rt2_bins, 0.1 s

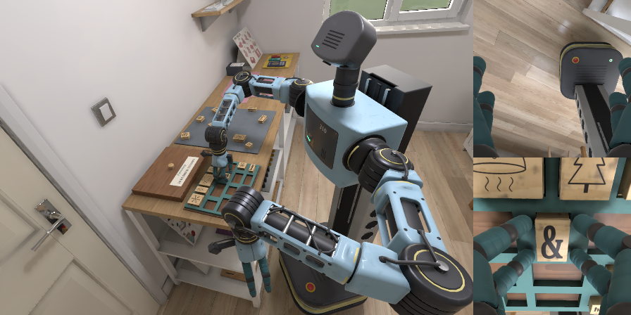R 436 -212 32, 0 0 -100, -51 -86 0, 35, tips 18 -25 131, 19 26 131, -19 25 131, -19 -25 131. L 431 287 181, 0 0 -100, 0 -100 0, 112, tips 19 66 131, 19 -66 131, -19 -66 131, -19 66 131. Base. Camera 464 582 777, -9 -77 -64, -97 22 -12

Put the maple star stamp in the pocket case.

0 128 128 129 128 128 128 172 128 127 128 128 128 128 128 129 128 128 128 128 128 128 128 128 128 128 0 128 128 128 128 128 128 128 128 128 128 128 128 128 128 128
